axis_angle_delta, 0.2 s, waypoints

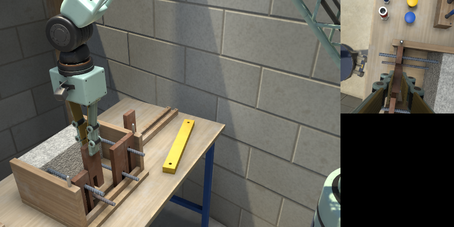R 721 306 259, 0 0 -100, 98 17 0, 17. Camera 43 744 814, 56 -66 -50, -77 -64 -1

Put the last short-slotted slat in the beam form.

position: -0.1 0.0 -4.5; rotation: -0.91 -0.42 -0.01 0.2; gripper: 0.0
